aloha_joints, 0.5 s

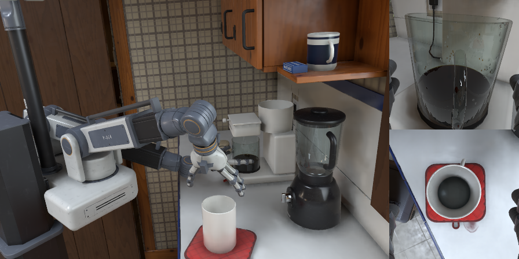R joints 88 107 80 22 -112 -12, 155 -617 225, 34 14 -93, 37 -93 0, 126, tips 0 -75 146, 12 74 147, -12 74 146. L joints -60 73 184 81 45 19, 570 -397 102, 96 -27 -11, -27 -96 0, 126, tips 0 76 145, 12 -74 147, -12 -74 147. Torso joints 710. Camera -459 -1142 686, 68 65 -34, 67 -74 -7
[-1.052, 1.266, 0.184, 1.410, 0.783, 0.330, 1.00, 0.000, 0.076, 0.145, 0.012, -0.074, 0.147, -0.012, -0.074, 0.147, 1.528, 1.862, 0.080, 0.389, -1.963, -0.209, 1.00, 0.000, -0.075, 0.146, 0.012, 0.074, 0.147, -0.012, 0.074, 0.146, 0.710]

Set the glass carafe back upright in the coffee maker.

[-1.068, 1.291, 0.076, 1.665, 0.589, 0.084, 1.00, 0.000, 0.075, 0.145, 0.012, -0.073, 0.147, -0.012, -0.074, 0.147, 1.528, 1.862, 0.080, 0.389, -1.963, -0.209, 1.00, 0.000, -0.076, 0.146, 0.012, 0.074, 0.147, -0.012, 0.073, 0.146, 0.710]
